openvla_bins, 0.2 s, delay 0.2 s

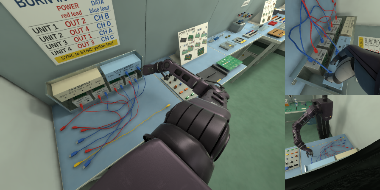R 17 -160 700, -25 -19 95, -94 28 -19, 15, tips 13 20 105, 13 59 106, 5 36 62, -8 34 55, -18 33 48. Base. Head -45 55. Camera 1525, 0 -57 -82

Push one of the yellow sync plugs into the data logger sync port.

139 143 124 128 144 151 48 128 128 128 128 128 128 128 128 128 128 128 128 128 128 129 128 128 128 128 128
